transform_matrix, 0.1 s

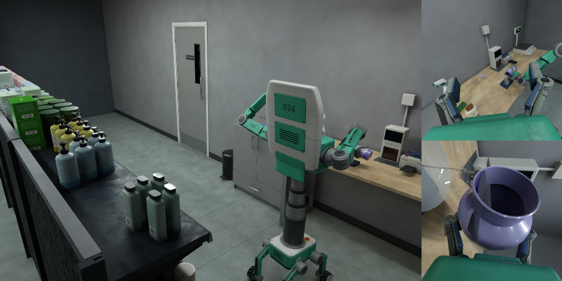R 692 -76 127, 92 -37 -11, 3 -20 98, 84. L 393 392 560, 75 -65 -14, -64 -76 7, 116. Base. Camera -1678 -1292 1109, 54 77 -34, 82 -58 -1
right matrix: 0.387 0.032 0.922 0.692 0.906 -0.198 -0.373 -0.076 0.171 0.980 -0.106 0.127; gripper: 0.084
left matrix: 0.152 -0.643 0.751 0.393 -0.031 -0.762 -0.646 0.392 0.988 0.075 -0.136 0.560; gripper: 0.116
base: 0.000 0.000 0.000

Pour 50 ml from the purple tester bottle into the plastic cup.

right matrix: 0.391 0.027 0.920 0.692 0.905 -0.191 -0.379 -0.076 0.165 0.981 -0.100 0.129; gripper: 0.074
left matrix: 0.152 -0.643 0.751 0.393 -0.032 -0.762 -0.646 0.393 0.988 0.074 -0.136 0.560
base: 0.000 0.000 0.001
